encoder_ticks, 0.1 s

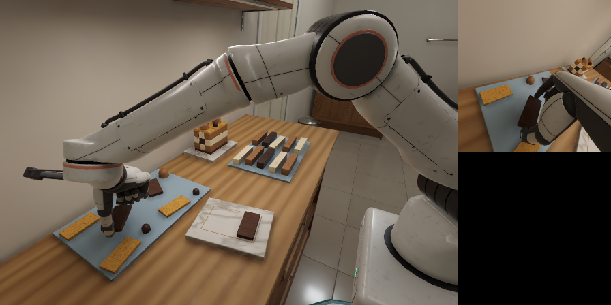R joints -31 46 72 -64 67 94, 764 271 74, 15 9 -98, 59 -81 1, 60, tips 21 11 176, 22 122 178, 9 62 95, -14 58 85, -30 57 77. Torso joints 537. Base. Camera 261 506 509, 46 -75 -47, -85 -52 -1
1696,2572,2868,1323,2814,3116,60,21,11,176,22,122,178,9,62,95,-14,58,85,-30,57,77,537,0,0,2048

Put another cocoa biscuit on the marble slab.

1695,2492,2992,1307,2813,3185,45,22,18,176,22,115,178,9,62,93,-15,60,83,-30,58,75,537,0,0,2048
